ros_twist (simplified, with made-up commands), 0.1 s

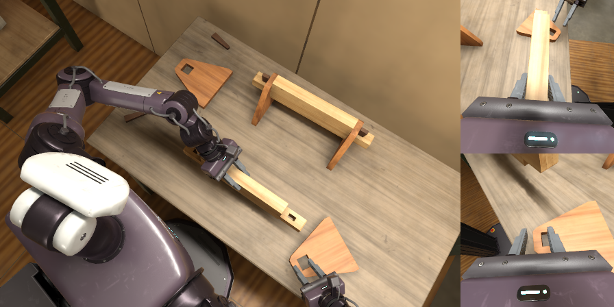R 341 -316 861, 21 74 -64, 93 -35 -10, 38. L 374 -18 967, 11 -68 -72, -99 -17 0, 36. Base. Camera 152 -200 2017, 23 23 -94, 71 -70 0

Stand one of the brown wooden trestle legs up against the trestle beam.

right_twist: {linear: {x: -0.018, y: 0.025, z: -0.090}, angular: {x: -0.09, y: -0.24, z: 0.12}}
right_gripper: {position: 0.038}
left_twist: {linear: {x: 0.000, y: 0.000, z: 0.000}, angular: {x: 0.00, y: 0.00, z: 0.00}}
left_gripper: {position: 0.000}
cmd_vel: {linear: {x: 0.000, y: 0.000}, angular: {z: 0.00}}
